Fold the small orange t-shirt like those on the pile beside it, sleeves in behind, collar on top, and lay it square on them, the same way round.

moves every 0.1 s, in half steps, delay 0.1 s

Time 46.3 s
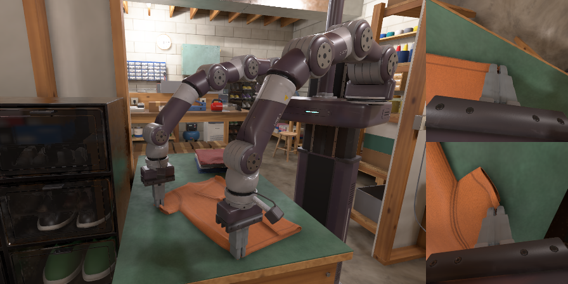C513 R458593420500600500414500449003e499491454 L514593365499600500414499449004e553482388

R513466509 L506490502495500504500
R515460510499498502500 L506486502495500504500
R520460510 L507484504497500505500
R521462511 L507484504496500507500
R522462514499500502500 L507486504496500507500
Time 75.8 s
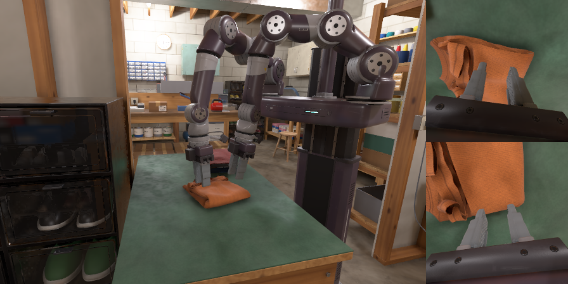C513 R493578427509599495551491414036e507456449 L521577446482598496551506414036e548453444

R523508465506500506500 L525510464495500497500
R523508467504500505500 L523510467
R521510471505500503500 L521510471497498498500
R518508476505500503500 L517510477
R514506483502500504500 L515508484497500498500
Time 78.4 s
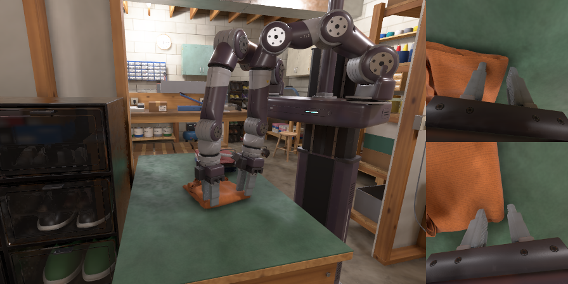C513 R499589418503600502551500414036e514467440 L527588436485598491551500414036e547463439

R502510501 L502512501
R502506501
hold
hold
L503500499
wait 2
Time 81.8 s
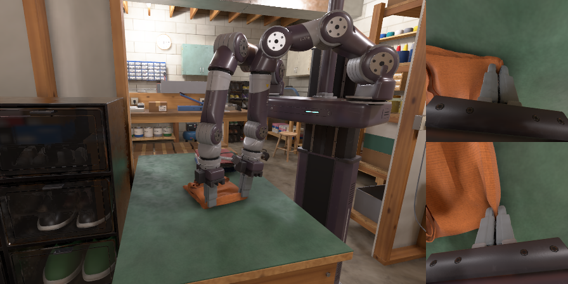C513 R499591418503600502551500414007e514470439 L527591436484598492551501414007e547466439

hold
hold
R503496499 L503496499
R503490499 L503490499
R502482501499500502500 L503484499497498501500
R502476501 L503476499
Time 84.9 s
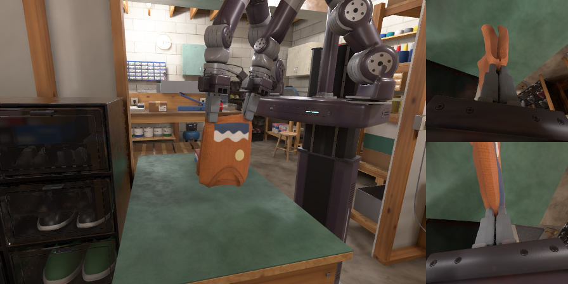C513 R499523419493600495551500414007e531418463 L527523437474595484552500414006e579411437

L502494501
hold
L502498501
hold
L502498501499500502500
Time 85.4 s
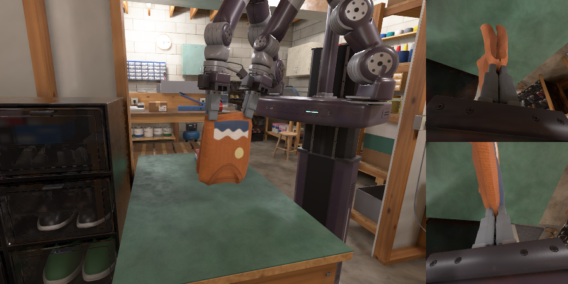C513 R499522419493600495551500414007e532417464 L527522437474595484552500414006e581410437

hold
hold
hold
R503498499
hold
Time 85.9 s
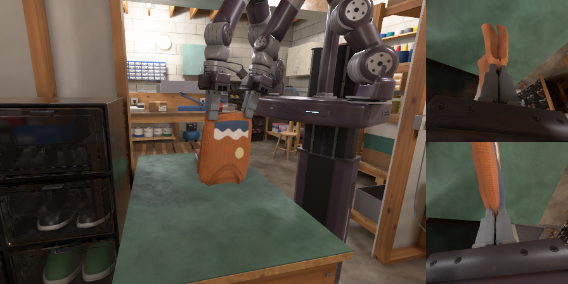C513 R499522419493600495551500414007e532417464 L527522437473595484552500414006e581410437

hold
R502498501
hold
hold
hold
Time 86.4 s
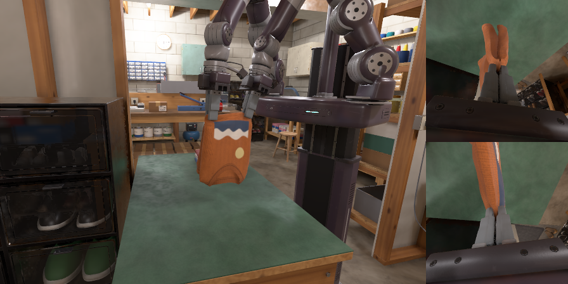C513 R499522419493600495551500414007e532417464 L527522437473595484552500414006e581410437

hold
hold
hold
B499499500
B494495496
L503498502 B485486489
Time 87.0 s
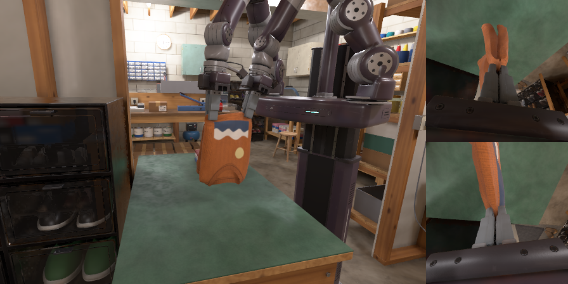C513 R499522419493600495551500414007e532417464 L527522437473595484552500414006e581410437

B474476481
B465467475
B459462472
B456460470
B457462470
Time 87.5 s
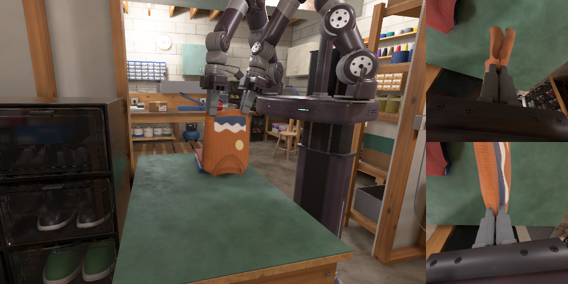C513 R499522452492600496544499410007e535417489 L528522467472595486544500410006e582410459

B462465472
B469471478
B478480485
B489490492
R499500491502500501500
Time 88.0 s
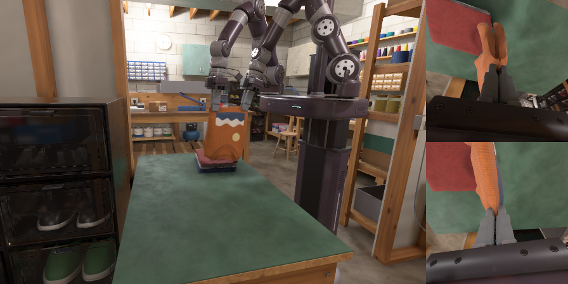C513 R502522482492600496536499407007e541417519 L532522495471595488537499407006e585410485

hold
hold
hold
hold
hold
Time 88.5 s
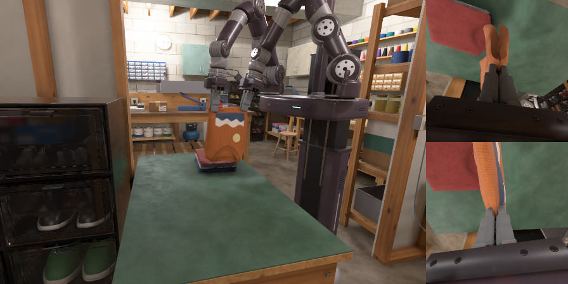C513 R501522482492600497536500407007e542417520 L532522494471595489537500407006e585410486

hold
hold
hold
hold
hold
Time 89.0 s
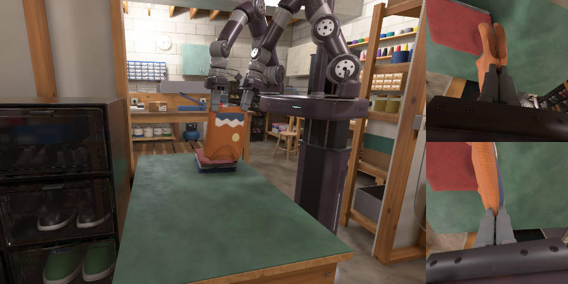C513 R501522482492600497536500407007e542417520 L532522495471595489537500407006e585410486

hold
hold
hold
hold
hold
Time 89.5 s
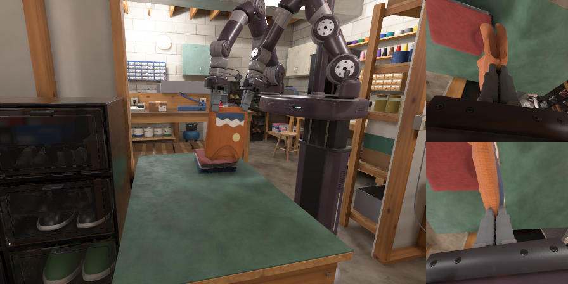C513 R501522482492600497536500407007e542417520 L532522495471595488537500407006e585410486

hold
hold
hold
hold
hold
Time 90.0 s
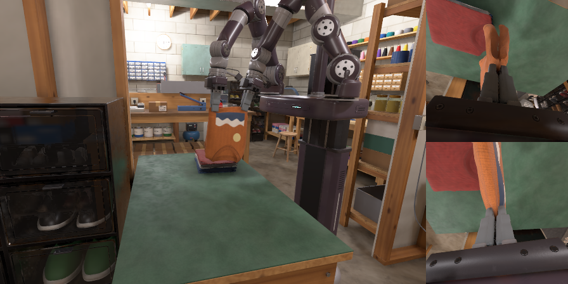C513 R501522482492600497536500407007e542417520 L532522495471595488537500407006e585410486

hold
hold
hold
hold
hold
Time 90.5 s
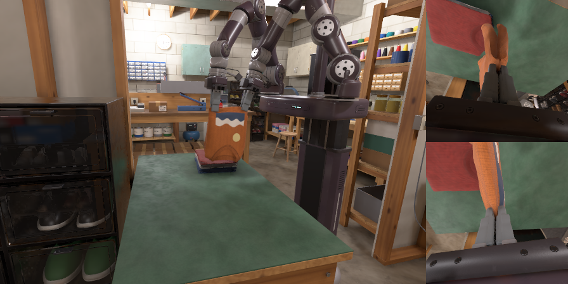C513 R501522482492600497536500407007e542417520 L532522495471595488537500407006e585410486

hold
R495504496500504500500 L498504488500504500500
R489508491500508500500 L492508477500508500500
R483512489500510500500 L490510472500510500500
R483512489499510502500 L492512473500510500500
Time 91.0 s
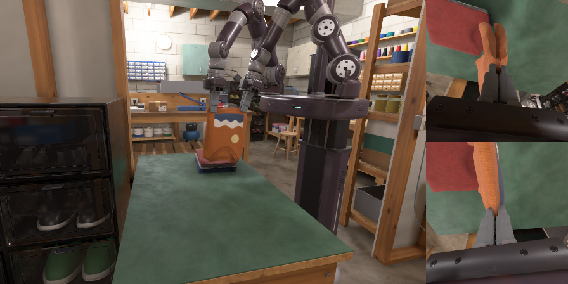C513 R500523481492600497533500406007e540419519 L530523492471595490533500406006e584411485

R487512490499510502500 L493512475500510500500
R491512492499510502500 L494512478500510500500
R492512492499510502500 L495512481500510500500
R495514491500508500500 L497512486499508502500
R497516492502508501500 L498514488499506502500
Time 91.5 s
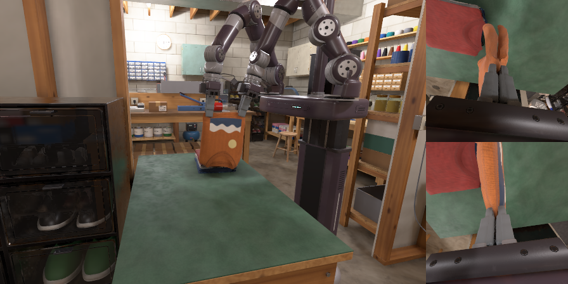C513 R496527478491600497525500403007e537423516 L528527486471595493525500403006e580412482

R499516493 L501516492500506500500
R502518494 L503518493
R504520495 L505520493e486514496
R504520495498502499500e498508495 L504520495e493518497
R504518495 L505520498
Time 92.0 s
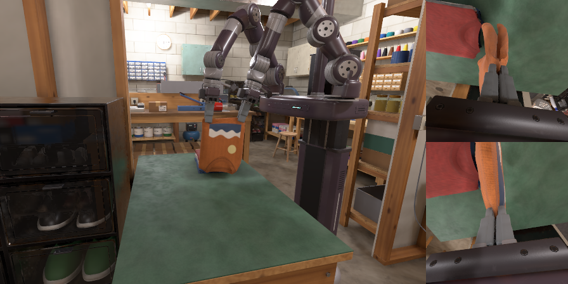C513 R496533476491600499521501402007e535426513 L528533483470595493521500402006e576415481

R503514499 L506516500
R503512503 L505512504
R499506513 L502506512
R497504523 L498504521
R496502531 L496504529
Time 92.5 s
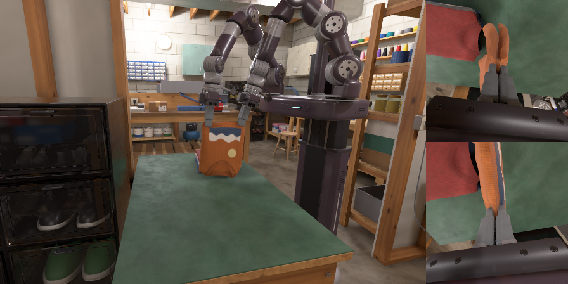C513 R495537477492600498521500402007e534428512 L528536484470595493521500402006e575419481

R494502534498500499500 L494502534
R493502538 L494504539
R493504538 L493504538500500500500
R493506536 L493504536498500499500
R495506533498500499500 L495506533
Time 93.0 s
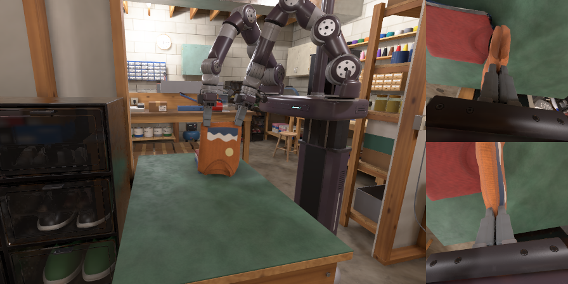C513 R493538487492600497521499402007e531427517 L526538494470595493521499402006e572421487

R496508531 L496508531
R496510529499500497500 L496510529499500497500
R496514529499500497500 L496512529
R496514529496500498500 L495516528498500499500
R496514529496502498500 L495516528
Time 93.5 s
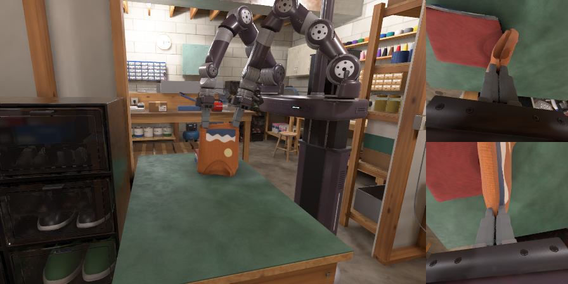C513 R492541494494600495521497402007e528427521 L524541502472596491522497402006e570424494

R496514529 L496516529498500499500
R496518529497500497500 L496516529
R497516527 L496514524498500499500
R497510516498500499500 L500510515
hold
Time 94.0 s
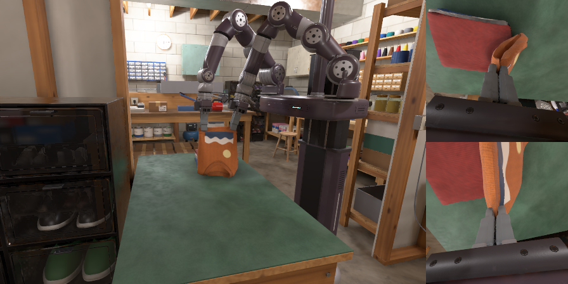C513 R490546503497600492521493402007e523429525 L522546510473596489522495403006e567429500

hold
hold
L503498499
hold
hold
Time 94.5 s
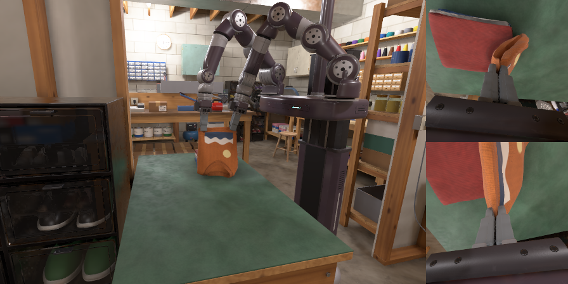C513 R490546503496600492521493402007e523429525 L522546510473596489522495403006e567430501

hold
Re498500499 Le506504496
hold
Re499500497 Le512508492
Re497500501 Le517512490
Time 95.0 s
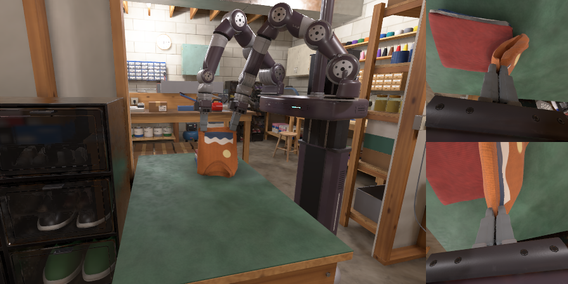C513 R490546503496600492521493402007e523429525 L522546510473596489522495403006e568430500

Re498502499 Le517512490
Re500500500 Le515512489
Re501500498 Le517514490
R504500502498500499500e501500498 L504500502e515516491
R502508512496500498500e489506511 L502508512499500497500e503518503
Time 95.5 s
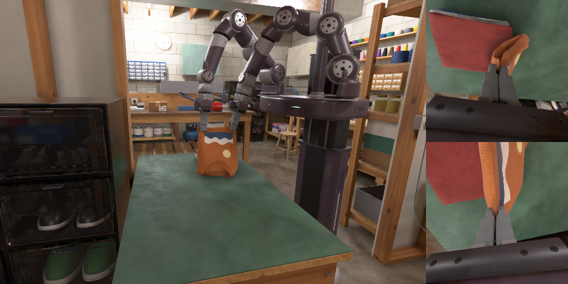C513 R490546503497600492521493403007e523429525 L522546510473596489522495403006e572434498

R499514523495500496500e482510516 L499516523497500497500
R496520529495502496500e479514519 L496520529497500497500
R495522528495502496500e479514519 L495520528
R497520527494500498500e479516519 L495520526498500499500
R498520525496500498500e479514519 L495520526496500498500
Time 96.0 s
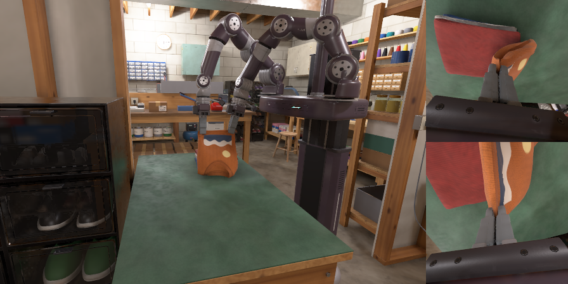C513 R489552509500599487520488403007e518432529 L521551516475596487522493403006e571439501

R498520525497500497500e480516517 L498520525
R498520525495500496500e480518522 L498520525499500497500
R498520525 L496520524499500497500
R495518526496500498500 L496520524496500498500
R496518524495500496500 L497518527
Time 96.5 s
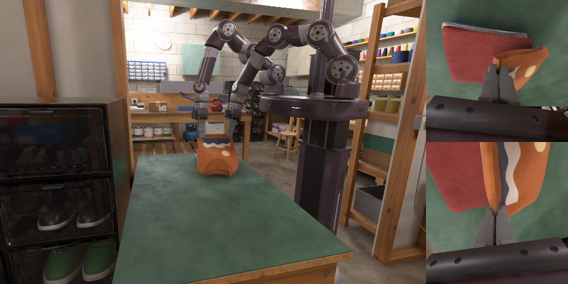C513 R487558517503599484521484404007e513437534 L519557524478596484522489403006e568447507

R498520525495500496500 L498518525498500499500
R498520525496500498500 L497520523499500497500
R503498499500500500500 L503498499500500500500
hold
hold
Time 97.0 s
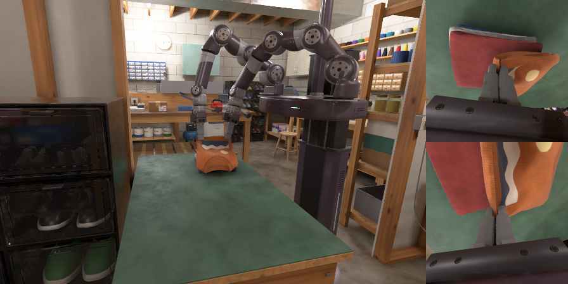C513 R486561520505598481521481404007e509440538 L518560528479596483522487403006e567452511

hold
hold
hold
hold
hold
